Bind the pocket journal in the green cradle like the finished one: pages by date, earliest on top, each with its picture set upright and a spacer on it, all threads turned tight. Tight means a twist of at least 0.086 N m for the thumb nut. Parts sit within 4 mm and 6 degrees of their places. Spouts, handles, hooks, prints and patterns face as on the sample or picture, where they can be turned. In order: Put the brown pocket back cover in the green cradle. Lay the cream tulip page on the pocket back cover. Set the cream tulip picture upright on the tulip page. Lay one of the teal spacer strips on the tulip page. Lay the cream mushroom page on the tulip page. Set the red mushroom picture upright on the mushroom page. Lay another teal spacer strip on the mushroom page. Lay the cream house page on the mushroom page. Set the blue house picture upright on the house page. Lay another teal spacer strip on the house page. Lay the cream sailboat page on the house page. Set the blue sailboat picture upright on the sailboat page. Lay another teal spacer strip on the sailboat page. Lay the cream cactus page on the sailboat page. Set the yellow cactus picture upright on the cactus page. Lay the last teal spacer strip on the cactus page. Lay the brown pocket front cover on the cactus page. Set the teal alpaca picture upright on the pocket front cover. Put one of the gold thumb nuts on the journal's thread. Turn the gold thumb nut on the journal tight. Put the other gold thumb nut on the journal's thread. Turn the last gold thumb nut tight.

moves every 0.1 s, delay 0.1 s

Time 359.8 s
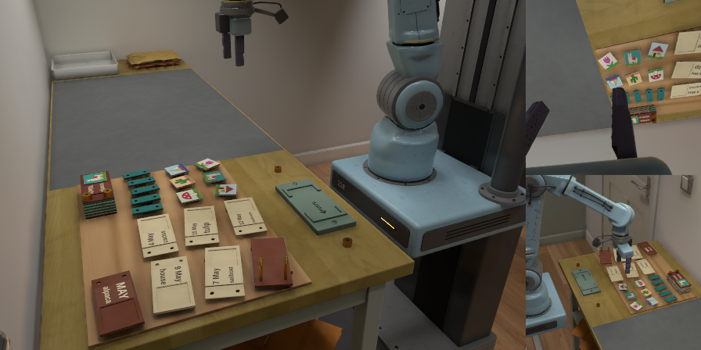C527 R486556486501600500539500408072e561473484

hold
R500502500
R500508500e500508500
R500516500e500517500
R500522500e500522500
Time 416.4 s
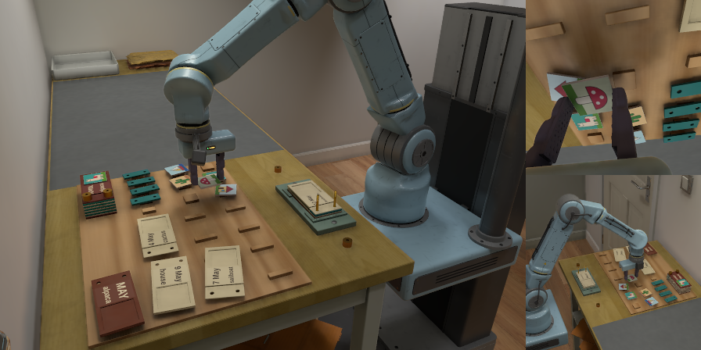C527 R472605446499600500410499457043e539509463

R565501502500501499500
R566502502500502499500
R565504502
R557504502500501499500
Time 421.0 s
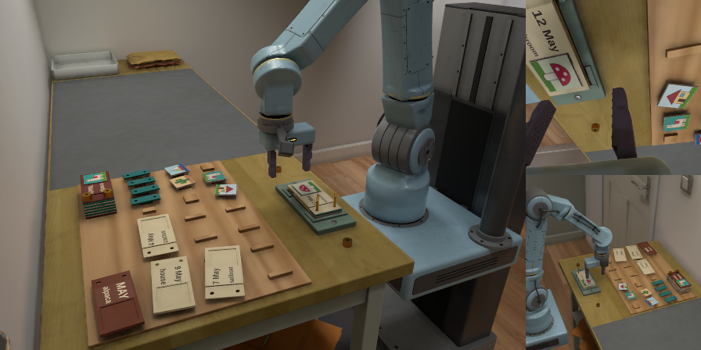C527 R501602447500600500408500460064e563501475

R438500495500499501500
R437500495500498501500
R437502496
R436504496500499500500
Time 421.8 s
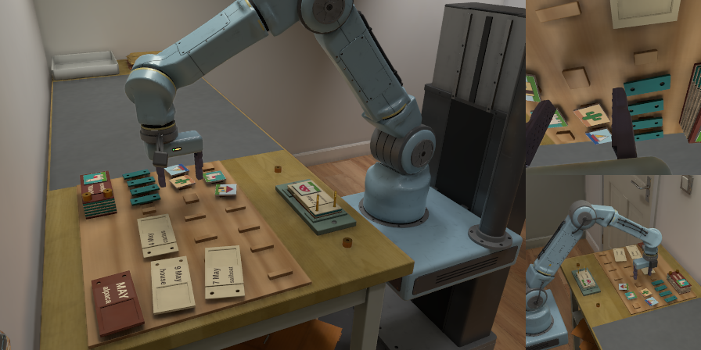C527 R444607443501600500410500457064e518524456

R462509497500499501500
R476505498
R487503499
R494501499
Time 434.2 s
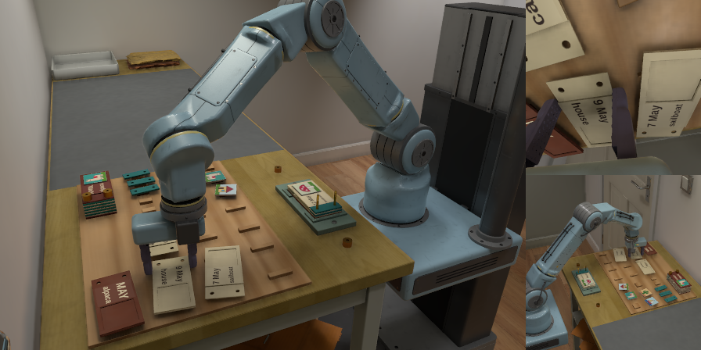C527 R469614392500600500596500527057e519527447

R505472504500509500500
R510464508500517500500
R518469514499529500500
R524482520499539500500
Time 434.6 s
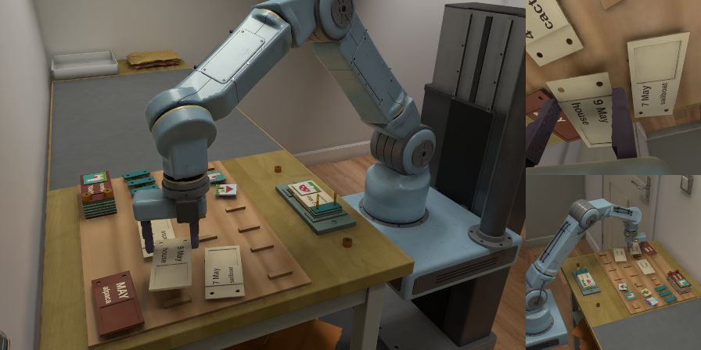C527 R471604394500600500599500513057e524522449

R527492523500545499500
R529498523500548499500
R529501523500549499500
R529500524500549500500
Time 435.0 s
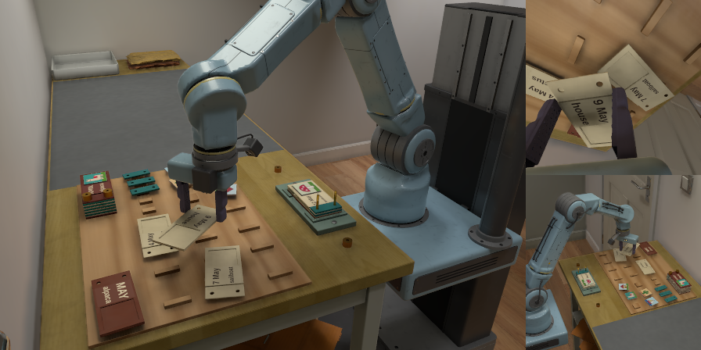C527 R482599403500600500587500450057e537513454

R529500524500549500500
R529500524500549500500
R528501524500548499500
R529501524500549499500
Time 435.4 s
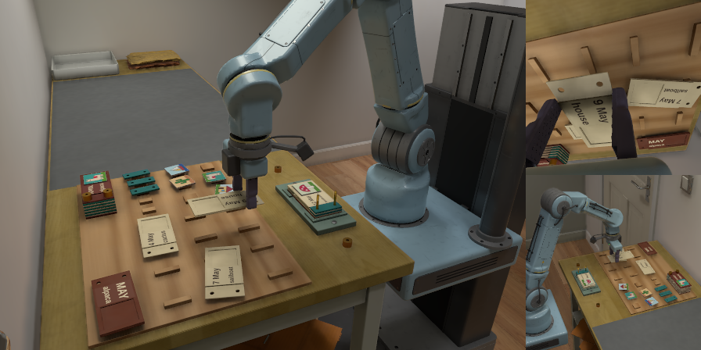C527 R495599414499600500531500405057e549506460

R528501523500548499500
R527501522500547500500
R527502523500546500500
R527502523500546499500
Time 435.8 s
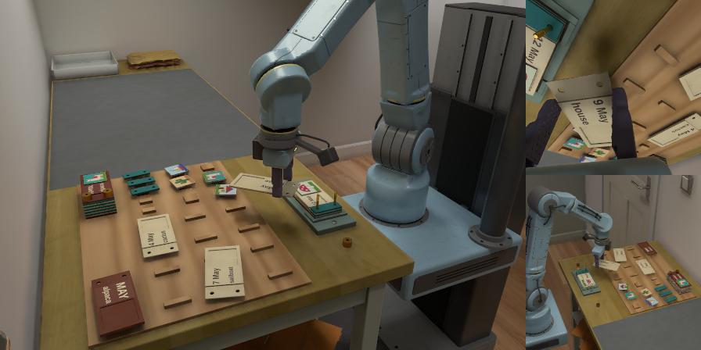C527 R508599425499600500453500412057e563501469

R523501520500541499500
R520501516500535499500
R514501511500524500500
R509500507500515500500
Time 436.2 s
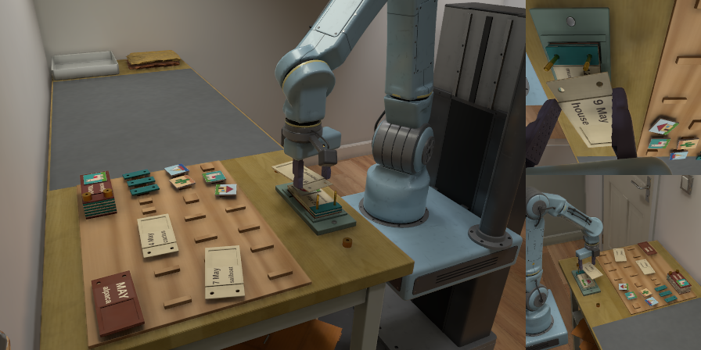C527 R517600433500600500415500447057e568500475

R504500503500507500500
R502500501500503500500
hold
hold
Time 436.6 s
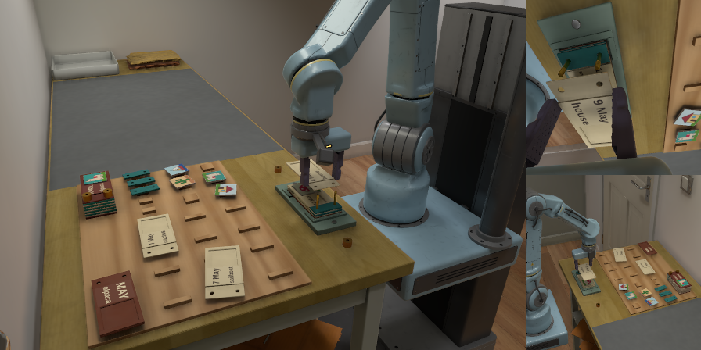C527 R520600435500600500408500460057e570500477

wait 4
R501501499
R501503497
R501503496500499500500
R502503496
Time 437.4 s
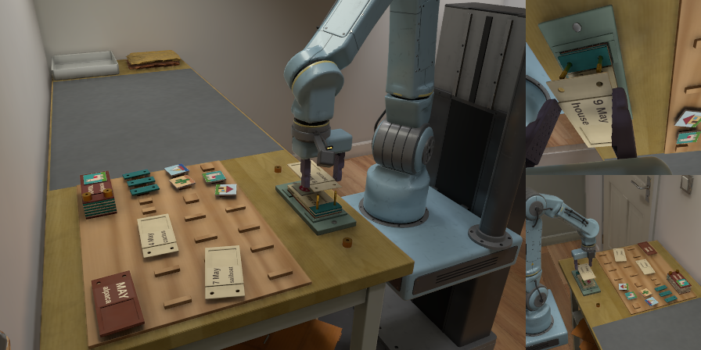C527 R520601434500600500408500460057e569500476

R502502496500499500500
R501503497500499500500
R500503499
R500503500
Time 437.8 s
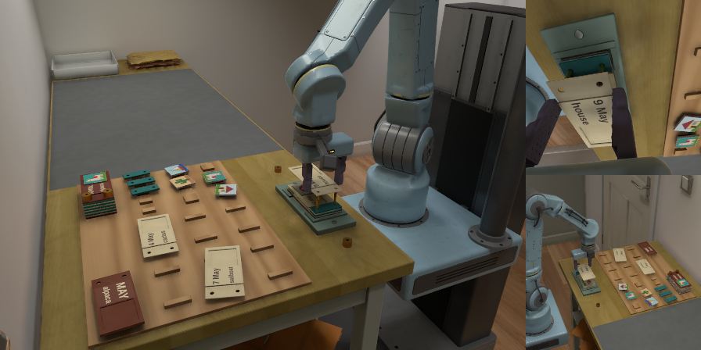C527 R521602432500600500409500459057e569500475

R500503500
hold
R500502500
R500502500
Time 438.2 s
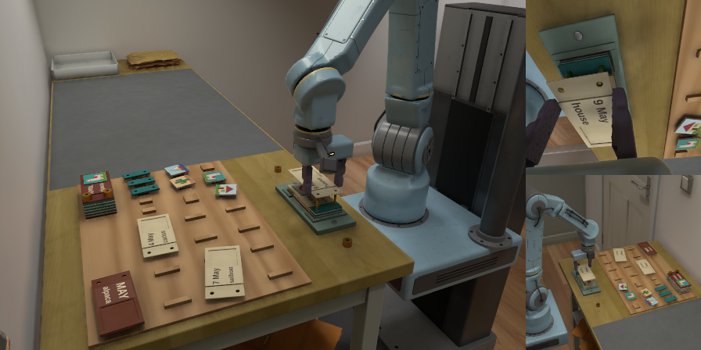C527 R521603432500600500409500459057e568500475

R500504500
R500505500
R500505500
R500504500
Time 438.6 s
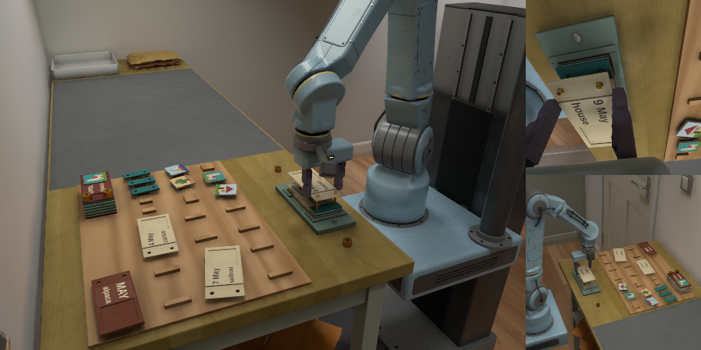C527 R521605432500600500409500459057e567500474

R500503500
R500502500
R500502500
R500502500
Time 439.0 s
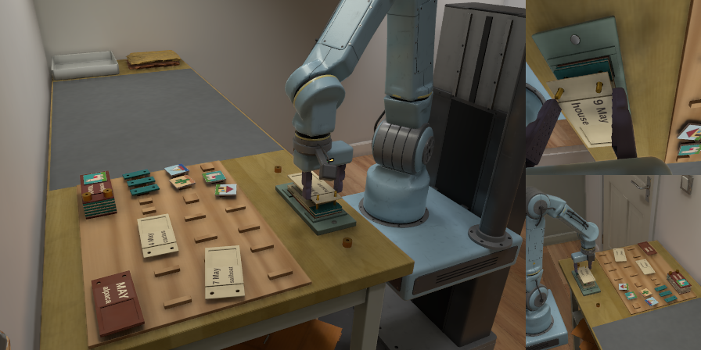C527 R521606432500600500409500459057e567500473

R500503500
R500504500
R500505500
R500505500
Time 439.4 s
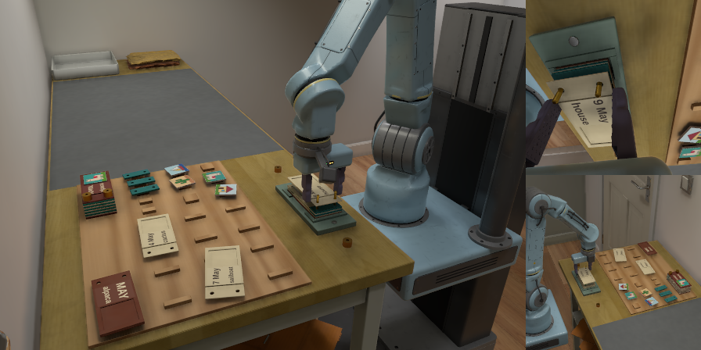C527 R521608432500600500409500459057e566501472

R500504500
R500504500
R500505500
R500504500
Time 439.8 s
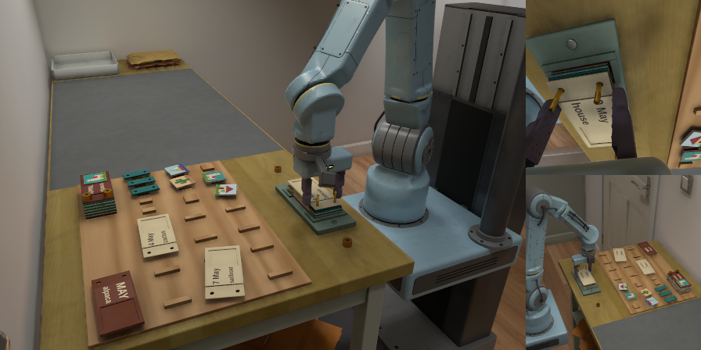C527 R521609432500600500409500459057e565501471

R500502500
hold
hold
hold
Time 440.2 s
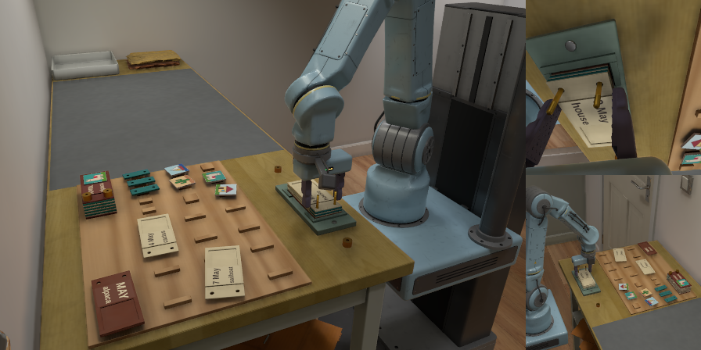C527 R521610432500600500409500459057e565501470

R500501500500500500510
R500501500500500500506
hold
hold
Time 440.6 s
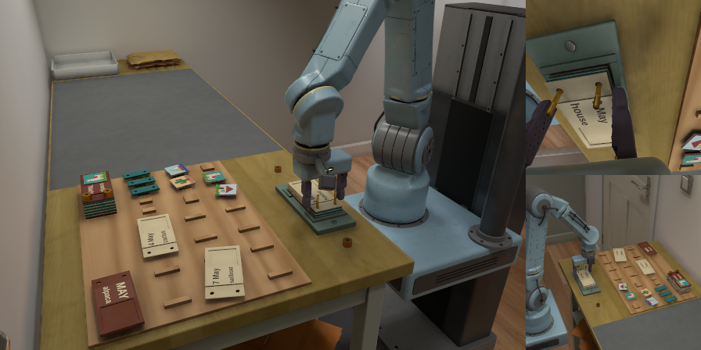C527 R521611432500600500409500459063e564501470

R500499500
R499493500
R499486500
R499478500500499500500
R498473500500497500500
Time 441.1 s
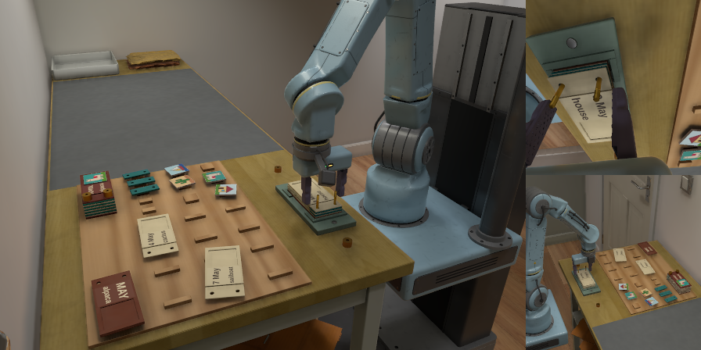C527 R520608432500600500409500459063e566501472

R494481503500488500500
R490492507500478500487
R486499510500469500500
R483500511500462501500
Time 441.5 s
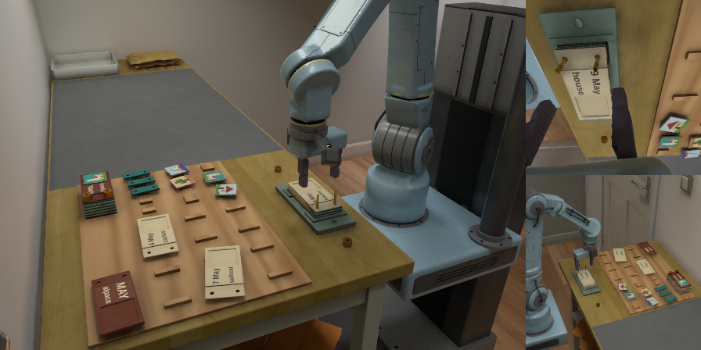C527 R518600434500600500418500443063e569500476

R482500511500459501500
R482500512501458500500
R482500512501458500500
R482500511500459501500
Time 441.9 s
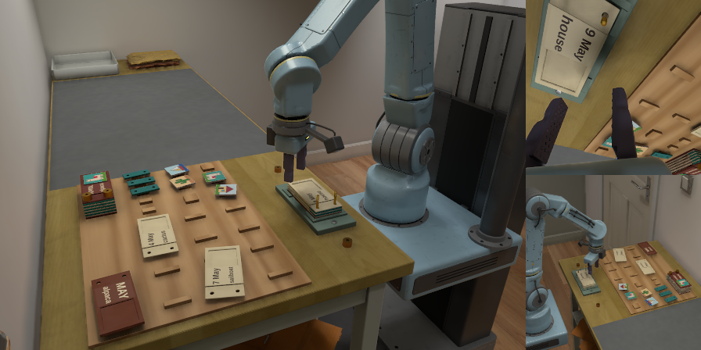C527 R510600439500600500463500407050e566500475

R482500512500459501500
R482502512501458500500
R482503512501458500500
R482505512500458500500
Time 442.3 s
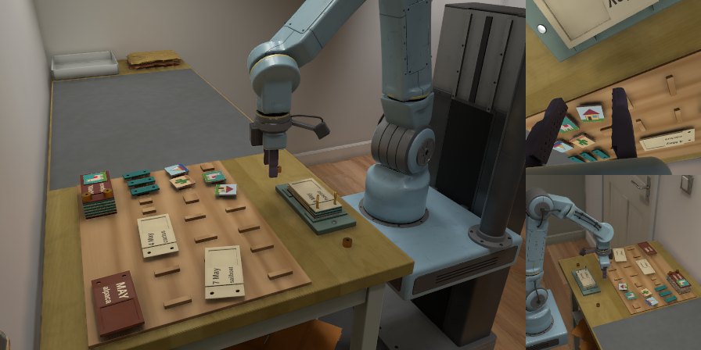C527 R501600444500600500532500405050e560501474

R482507512500458501500
R482510512500457501500
R481513513501456500500
R480514513501456500500
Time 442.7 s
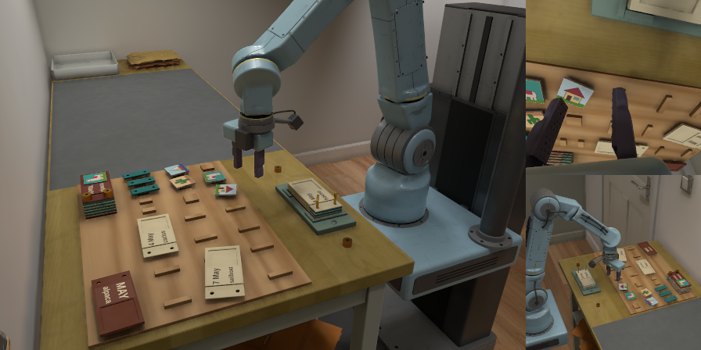C527 R493604449500600500582500443050e553503472

R482512512500460501500
R486509510500466501500
R490506506500476500500
R494504504500486500500
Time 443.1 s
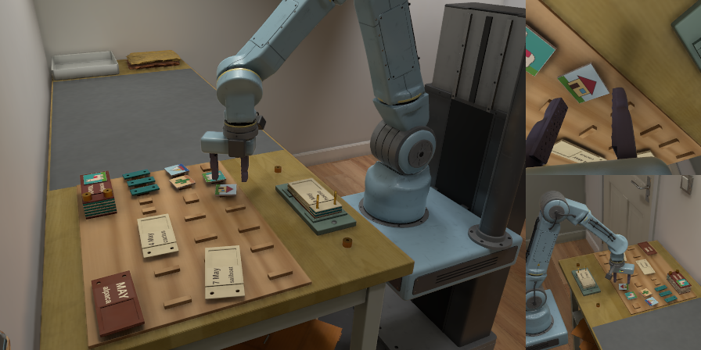C527 R487608454500600500599500490050e547505473

R497502502500493500500
R499501501500497500500
hold
hold
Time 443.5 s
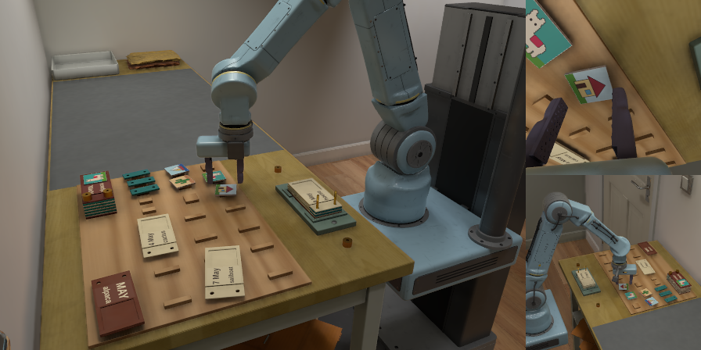C527 R485609455500600500600500504050e545505473

hold
R500504500
R499508500
R499510500
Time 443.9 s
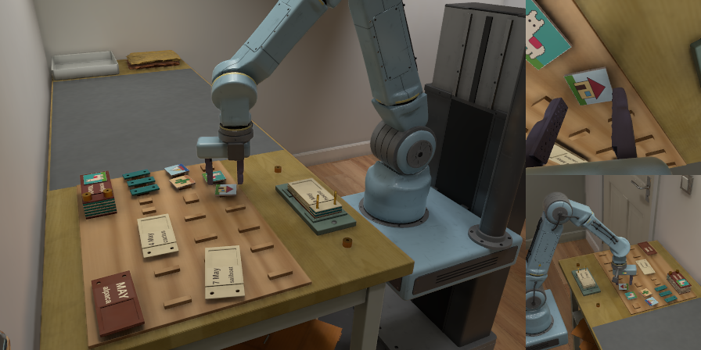C527 R485611455500600500600500504050e544506473

R500509500
R500507500
R500504500500500500490
R500502500
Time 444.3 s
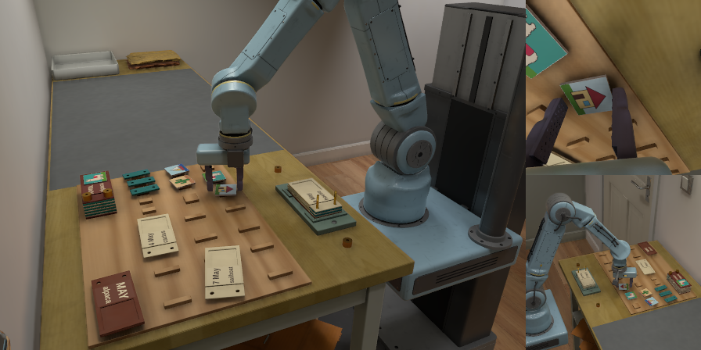C527 R485614455500600500600500504048e542507472

hold
hold
R500499500
R500493500500500500497
R501485500500502500497
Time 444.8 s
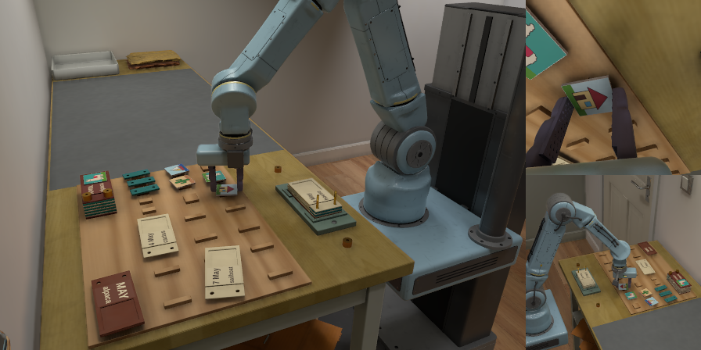C527 R485614455500600500600500504043e542507472

R504480499500510501500
R508479498500519500500
R513486497500532500500
R516495496500542500500
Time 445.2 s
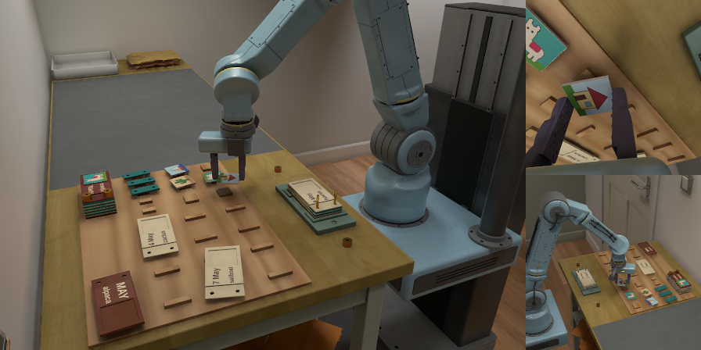C527 R487606454500600500599500489043e548504473

R518500496499546500500
R518501496499546500500
R517500496500546499500
R517500496500545499500
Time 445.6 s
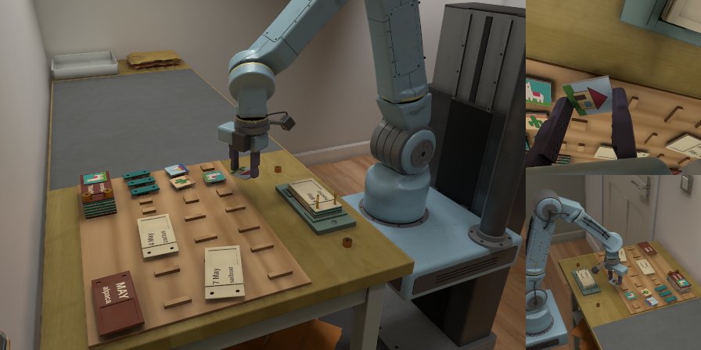C527 R494605453499600500572500431043e555502474

R517500496500544500500
R517500496500544500500
R516501496499545499500
R517501496499545499500
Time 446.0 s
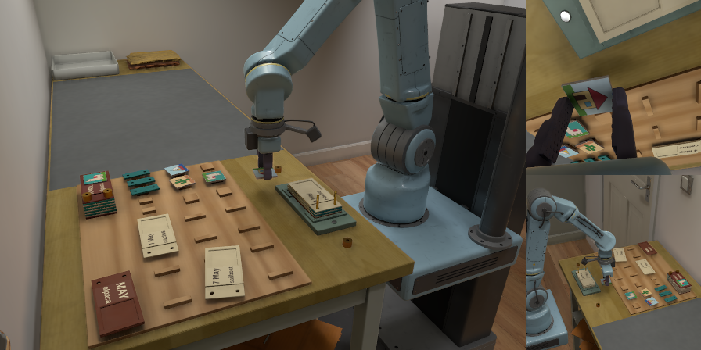C527 R502605451500600500506500400043e561501475

R517501496500544500500
R517502496500544500500
R516502496500543500500
R515501497500540499500
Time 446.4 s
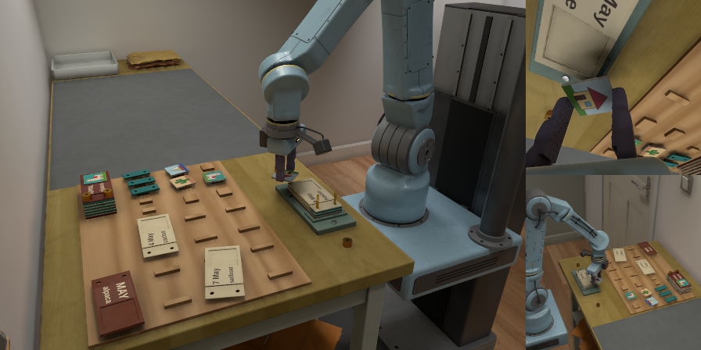C527 R509606450499600500450500414043e565500476

R514501497499537499500
R511501498499529500500
R507500498500519500500
R504500499500510500500
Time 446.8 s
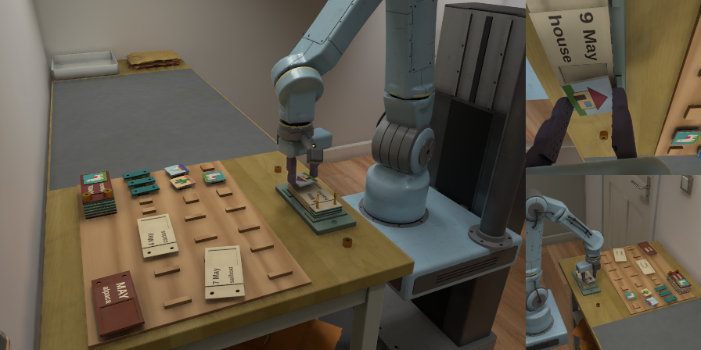C527 R515606448500600500411500455043e568500478

R502500499500504500500
R501500500
R500500500
hold
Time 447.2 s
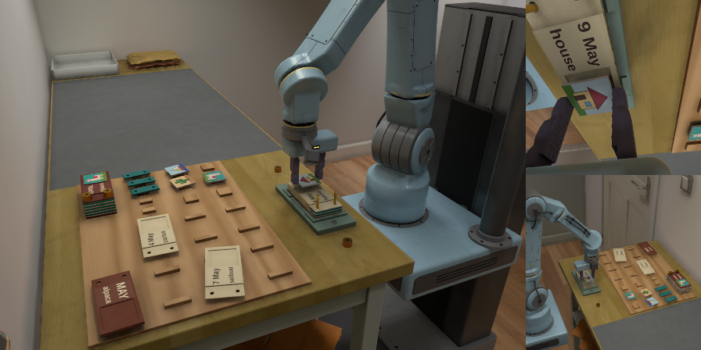C527 R516606448500600500408500460043e568500479

hold
hold
R500500500500501500500
hold
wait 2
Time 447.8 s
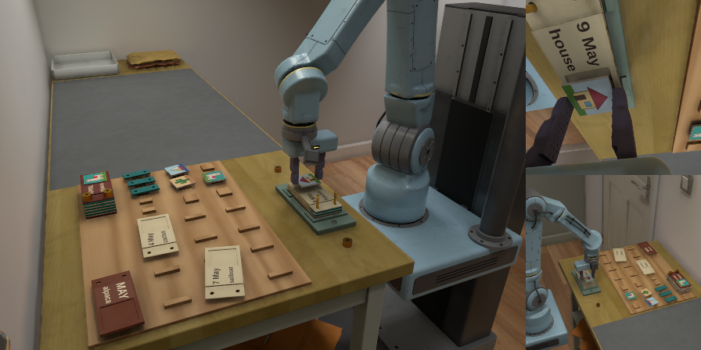C527 R516606448500600500408500461043e568500479

R500502500
R500503500
R500504500
R501504500500499500500
R500504500
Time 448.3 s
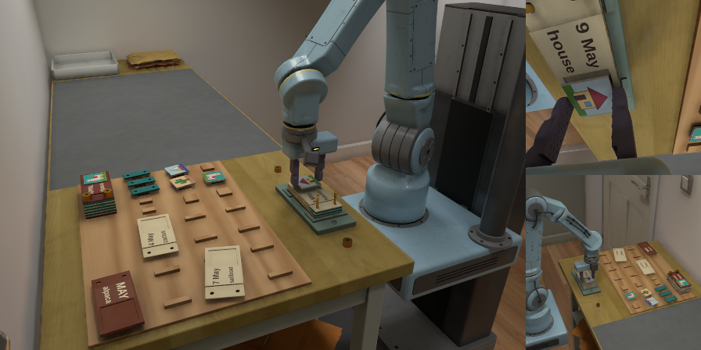C527 R516608448500600500408500461043e567500478

R500505500
R500505500
R500505500
R500505500
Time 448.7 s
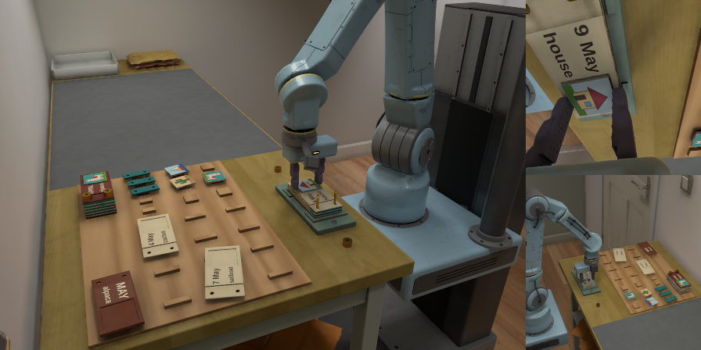C527 R516610448500600500408500460043e566500476

R500500500
hold
hold
hold
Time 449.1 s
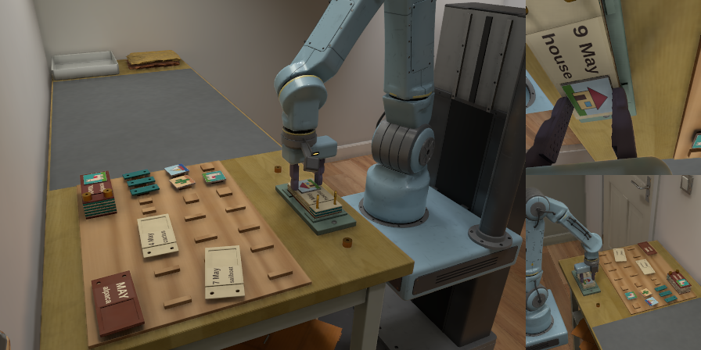C527 R516610448500600500408500460043e566500476

hold
hold
R500500500500500500506
hold
hold
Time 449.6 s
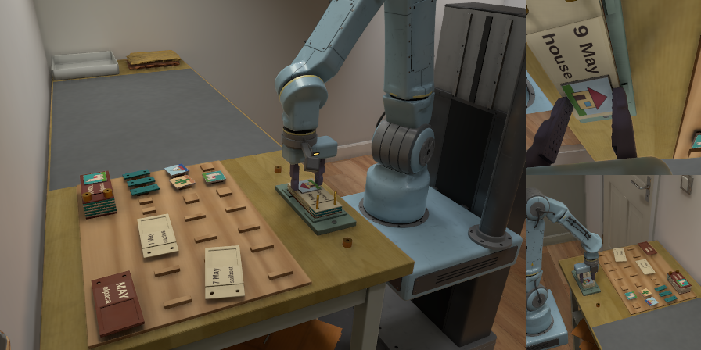C527 R516610448500600500408500460048e566500476

hold
hold
R499494500
R498487500500500500515
R491481500
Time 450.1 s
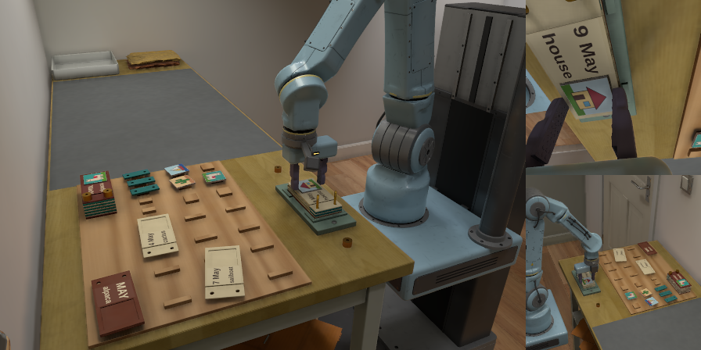C527 R516608448500600500408500460049e568500478

R480479501
R463485502500499500500
R449494503
R439500503500499500500
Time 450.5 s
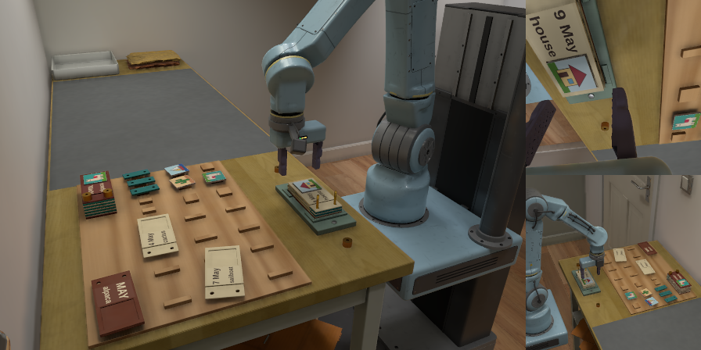C527 R504601449500600500409500459064e562501474

R436500504500498500500
R435500503500498500500
R436501503500498501500
R435503503500498501500
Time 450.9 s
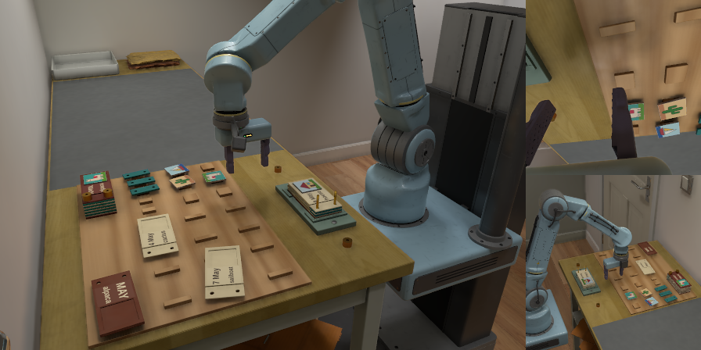C527 R476601450501600500410500457064e542508465

R435507503
R435511503500498501500
R436514503
R444514503500499501500
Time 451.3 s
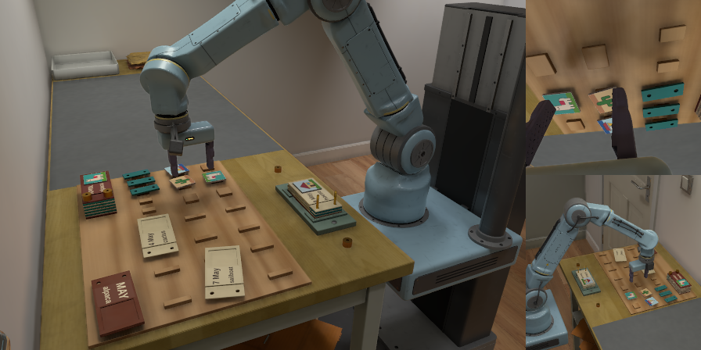C527 R452604451500600500411500455064e525517461

R453513502500499500500
R468508501
R480505500500499501500
R491502500
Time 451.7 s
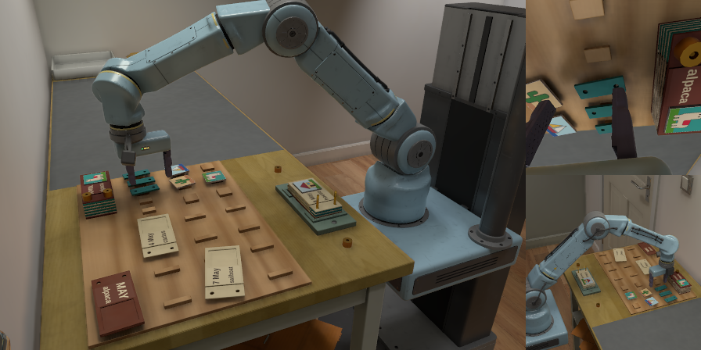C527 R432609452501600500411501454064e508531460

R496501500
R498500500
hold
hold
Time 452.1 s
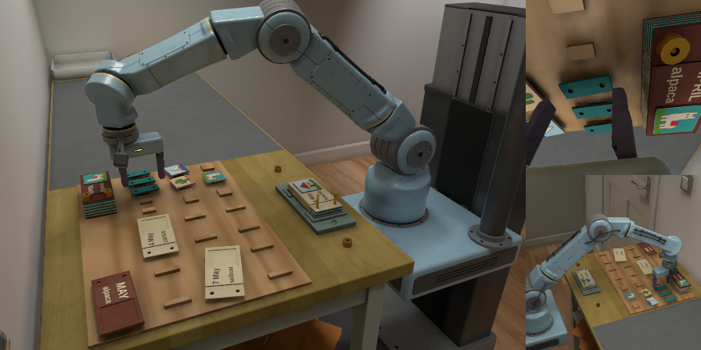C527 R429609452500600500412500453064e507533460

R501504500
R501508500500499500500
R501511500
R500510500
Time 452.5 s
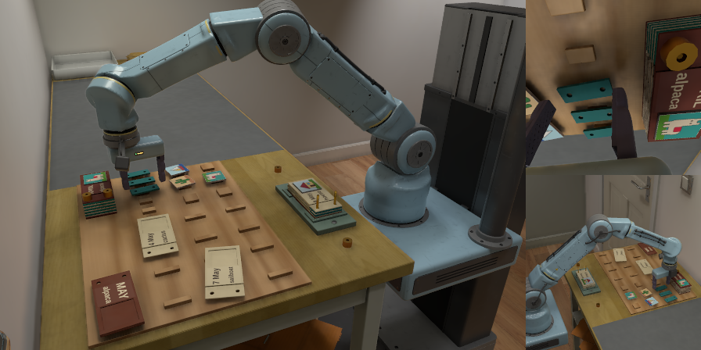C527 R429612452500600500412500452064e506533460

R500507500
R500504500500500500491
R500502500
hold
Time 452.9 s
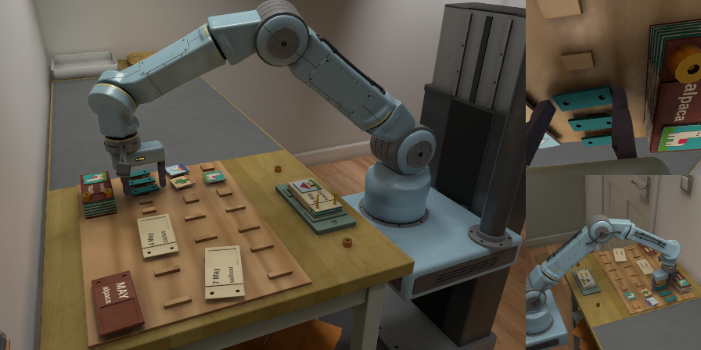C527 R429614452500600500412500452062e506534459

hold
R500499500500500500496
R500494500
R502486500
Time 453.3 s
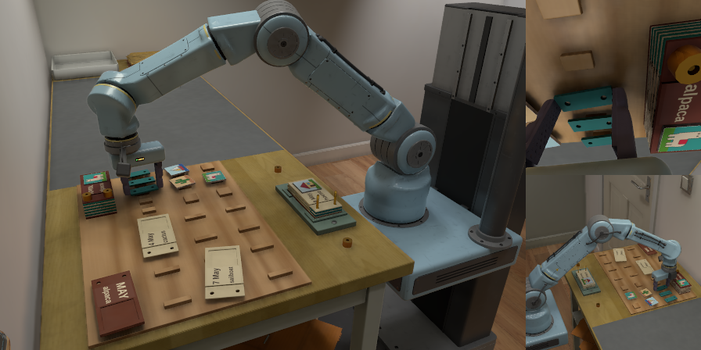C527 R429614451500600500412500452058e506534460

R510474498
R520465495500501500500
R535469491
R547480489500501499500
